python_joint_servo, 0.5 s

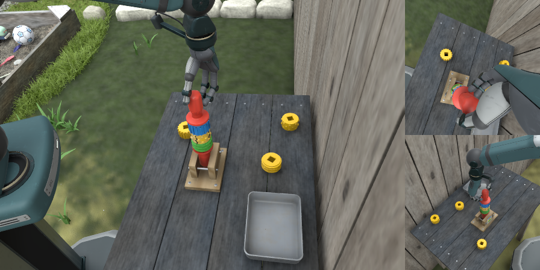R joints -4 24 90 67 -37, 534 26 1046, -45 -40 -80, 60 53 -60, 49, tips 15 14 125, 22 79 125, 4 78 125. Torso joints 606. Camera 481 -560 1533, 7 69 -72, 97 -22 -12
arm.servo_j([-0.073, 0.411, 1.564, 1.170, -0.647])
arm.gripper.move(0.049)
arm.move_thumb(0.015, 0.014, 0.125)
arm.move_index(0.022, 0.079, 0.125)
arm.move_middle(0.004, 0.078, 0.125)
torso.move(0.606)

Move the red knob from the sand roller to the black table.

arm.servo_j([0.010, 0.376, 1.617, 1.149, 0.451])
arm.gripper.move(0.050)
arm.move_index(0.021, 0.078, 0.125)
